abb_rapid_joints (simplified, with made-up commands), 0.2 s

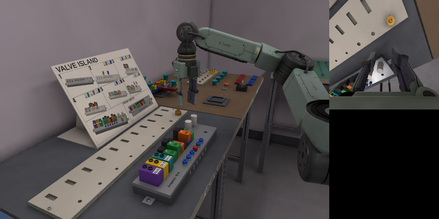R joints 79 105 -72 91 -73 107 49, 661 -266 108, 0 1 -100, -55 -84 0, 39. Torso joints 576. Base. Camera 333 535 425, 43 -82 -38, -89 -46 -2
MoveAbsJ [79.1,105.5,-72.4,90.5,-73.2,106.8,49.5], v10, fine, tool0;
g_MoveTo 38.9;
Set_torso [575.6];
Set_base [0.0,0.0,0.0];

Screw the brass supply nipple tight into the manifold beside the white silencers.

MoveAbsJ [75.6,106.0,-75.6,82.3,-75.7,106.1,17.8], v200, fine, tool0;
